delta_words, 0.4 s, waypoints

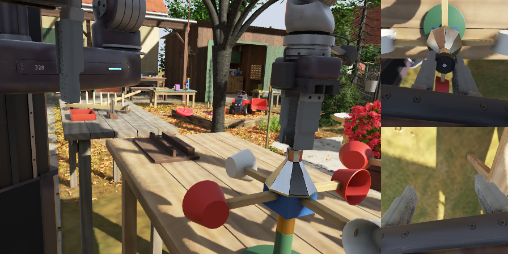R -155 27 247, 0 100 0, 77 0 63, 94. L 168 103 437, 0 100 0, 26 0 -97, 29. Base. Camera 349, 1 21 98, 100 -5 0

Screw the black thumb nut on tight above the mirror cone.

R right 0 L right 0 ccw 1 open 13 B500500500
